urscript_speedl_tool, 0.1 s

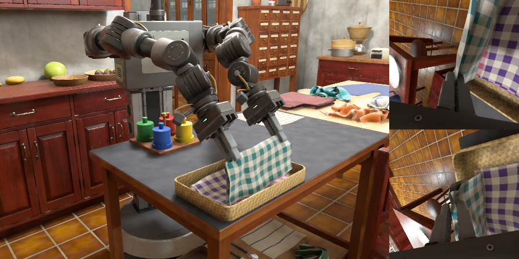R 88 298 722, 44 75 -49, -50 66 56, 11. L 229 296 847, 44 75 -49, -50 66 56, 2. Base. Camera 418, 0 30 95, 100 1 0

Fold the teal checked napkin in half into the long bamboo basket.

speedl(in_tool([-0.002, 0.017, -0.009, 0.00, 0.00, 0.00]), a=5) # right
rq_move(237) # right
speedl(in_tool([-0.003, 0.024, -0.002, 0.00, 0.00, 0.00]), a=5) # left
rq_move(244) # left
set_base([0.000, 0.000, 0.00])
